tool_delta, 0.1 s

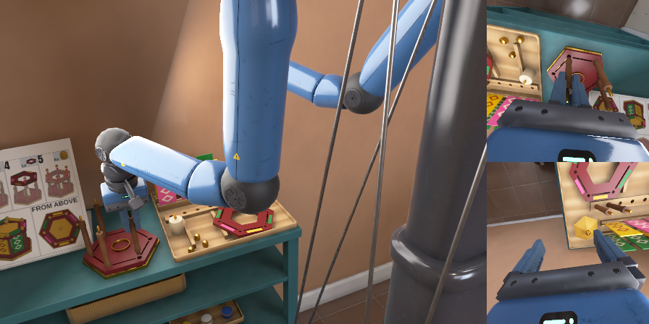R 29 446 1077, 0 100 0, -91 0 -42, 94. L -293 527 757, -6 99 16, -93 0 -37, 13. Base. Camera 1450, -2 44 90, 100 5 0

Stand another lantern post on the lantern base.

R500500500 L501500504500500500487 B500500500
